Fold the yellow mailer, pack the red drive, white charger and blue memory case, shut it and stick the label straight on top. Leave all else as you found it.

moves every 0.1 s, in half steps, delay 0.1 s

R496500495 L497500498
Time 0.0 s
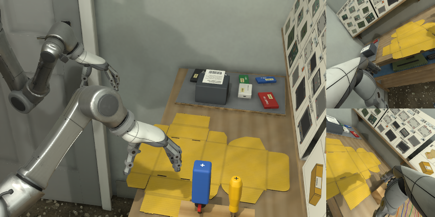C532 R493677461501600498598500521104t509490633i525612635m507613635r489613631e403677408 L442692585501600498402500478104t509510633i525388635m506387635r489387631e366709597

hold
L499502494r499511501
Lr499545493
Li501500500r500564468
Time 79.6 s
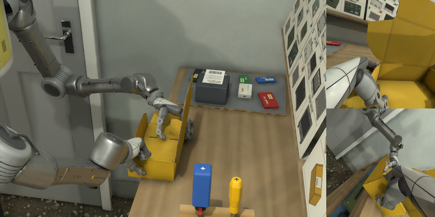C532 R485714501542590512507484598005t517539632i525561635m506561633r489547559e423634401 L509718549502565424400507504062t513484630i526406636m507406636r489456571e399698606

R504548498t500509498
R504550498t500510497
Rt500510497
R502550497t500510497
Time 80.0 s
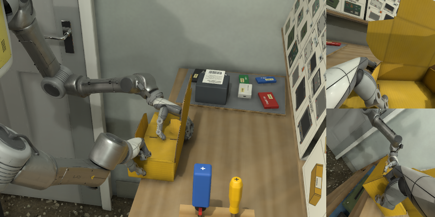C532 R486714501542590512507484598005t517539633i525560635m506561633r489547559e423634401 L509718549502565424400508504062t513484630i526406635m507406636r489456571e400698606

Rt500510497
Rt500510497 Li500501501
Rt500510497
R506508494500500500500t500510497
Rt500510497
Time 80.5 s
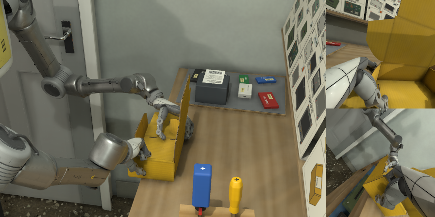C532 R486714501542590511507484598005t517539633i525560635m506561633r489547559e423634401 L509718549502565424400508504062t513484630i526407635m507406636r489456571e400698606

Rt500509497i499494498m500496499 Li500499500
Rt500509498m500495499 Li500499500
Rt500509498
Rt500509497m500495498
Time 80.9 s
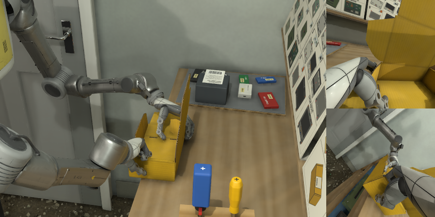C532 R486714501542590511507484599005t517540633i526562635m506562634r489547560e423634400 L509718549502565424400507504063t513485630i526406636m507406636r489456571e399698606

R502506494500500500500t500510497
Rt500509497 Lr501501500
Rt500509497i498493497
Rt500508497i498492497m500494497
R504512498t500505498i499495498m500496498 L495532497
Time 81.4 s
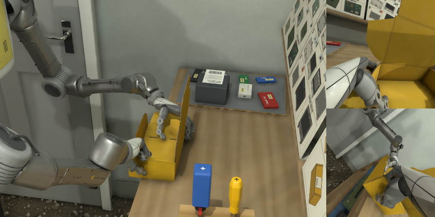C532 R486714501543590511507485599005t517541633i526563635m507563634r489547560e423633400 L509718549502565424400507504063t513485630i526406636m507406636r490457572e399698606

R502532501502500504500t500501500i500499500m500499500 L497528498503502495500
R501546503501500506500t500499500i501501500m500501500 L501520498503504492500r499499500
L506510502501504488500
R498540499i500502500m500502500 L513498506499506487500
